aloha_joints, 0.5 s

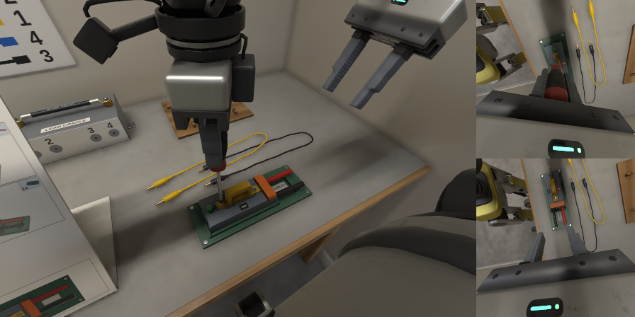R joints 134 96 -98 121 -50 105 133, 269 -319 222, 3 47 -88, 100 -6 0, 44. L joints 118 -5 -88 92 -62 89 -25, 290 -112 188, 0 1 -100, 85 -53 0, 29. Torso joints 342. Base. Head -30 47. Camera 109 -40 374, 59 -34 -73, -50 -86 0
[2.066, -0.092, -1.539, 1.603, -1.077, 1.545, -0.438, 0.26, 2.339, 1.667, -1.714, 2.104, -0.869, 1.826, 2.326, 0.40, 0.342, 0.000, 0.000, 0.000, -0.528, 0.822]

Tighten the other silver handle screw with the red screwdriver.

[1.925, -0.097, -1.418, 1.614, -1.208, 1.663, -1.554, 0.00, 2.339, 1.667, -1.714, 2.103, -0.869, 1.826, 2.326, 0.40, 0.341, 0.000, 0.000, 0.000, -0.528, 0.821]
